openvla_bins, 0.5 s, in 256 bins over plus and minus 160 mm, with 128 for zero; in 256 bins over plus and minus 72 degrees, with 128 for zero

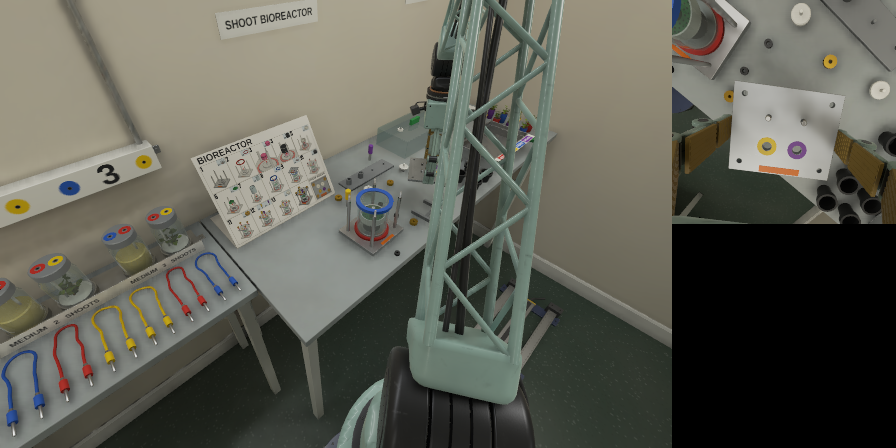R 318 -191 1055, 3 76 65, 23 -63 74, 149. Base. Camera 738, 0 -72 -69

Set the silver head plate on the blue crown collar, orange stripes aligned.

69 141 61 131 144 144 205 128 128 128
